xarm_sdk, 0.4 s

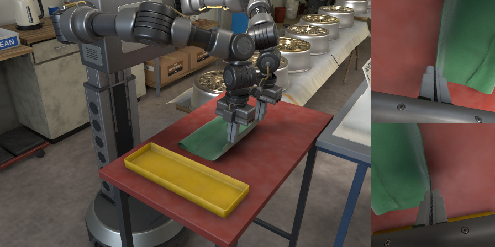R 609 -84 77, -5 -1 -100, 100 3 -5, 2. L 600 99 74, -5 0 -100, -100 -3 5, 2. Base. Camera 1097 -855 642, -58 65 -50, 75 66 -1
right.set_servo_cartesian([609.4, -84.3, 76.7, -177.4, 0.2, 91.5])
right.set_gripper_position(13)
left.set_servo_cartesian([600.0, 99.2, 74.0, 177.4, -0.1, -88.4])
left.set_gripper_position(14)
base.move(0.0, 0.0, 0.0)

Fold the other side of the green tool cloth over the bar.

right.set_servo_cartesian([538.6, -86.1, 150.1, -179.8, 0.0, 91.5])
right.set_gripper_position(0)
left.set_servo_cartesian([531.7, 97.2, 144.0, 179.7, 0.1, -88.4])
left.set_gripper_position(0)
